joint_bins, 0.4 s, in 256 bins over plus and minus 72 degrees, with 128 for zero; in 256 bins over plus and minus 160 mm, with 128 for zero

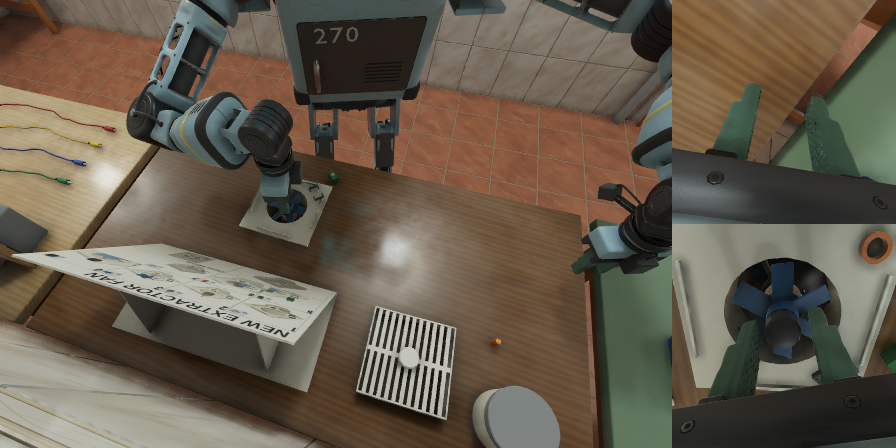R joints 62 37 -53 121 -118 112 161, 384 -177 76, -1 -1 -100, -100 7 1, 37. L joints 109 48 -110 70 98 -73 20, 566 409 73, 0 0 -100, 0 100 0, 36. Torso joints 477. Base. Camera 787 -61 668, -49 -1 -87, 3 100 -3

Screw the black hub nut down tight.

149 136 103 128 140 111 65 86 128 128 128 128 128 128 128 83 129 128 128 128
